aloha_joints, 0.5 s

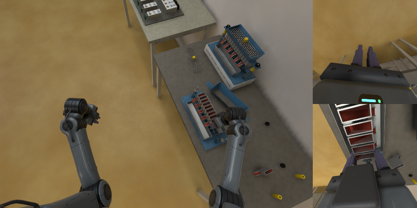R joints 6 1 14 86 -23 -92 -21, 460 -315 141, 0 0 -100, 50 -87 0, 54. L joints -3 -10 32 110 -27 -105 -96, 361 370 206, 0 0 -100, 100 0 0, 17. Torso joints 659. Base. Camera 215 9 966, 36 6 -93, 16 -99 0
[-0.050, -0.167, 0.558, 1.925, -0.472, -1.824, -1.683, 0.18, 0.107, 0.013, 0.245, 1.498, -0.398, -1.606, -0.369, 0.57, 0.659, 0.000, 0.000, 0.000]

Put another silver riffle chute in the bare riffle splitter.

[-0.050, -0.167, 0.558, 1.925, -0.472, -1.824, -1.683, 0.18, 0.107, 0.013, 0.245, 1.498, -0.399, -1.604, -0.370, 0.73, 0.658, 0.000, 0.000, 0.000]
